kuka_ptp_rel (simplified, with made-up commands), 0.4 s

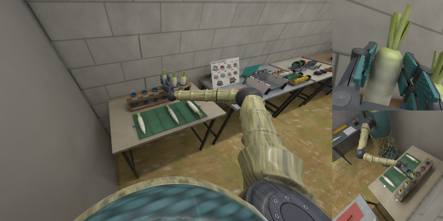R joints 84 46 76 90 -30 54 121, 1023 -274 1025, 99 -3 14, -3 -100 0, 46. Torso joints 658. Camera 130 -24 1511, 69 -20 -69, -28 -96 0

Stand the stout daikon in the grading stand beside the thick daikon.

PTP_REL {A1 -3.15, A2 -1.45, A3 -0.87, A4 -2.59, A5 -3.81, A6 1.18, A7 3.61}
GRIP(36.0)
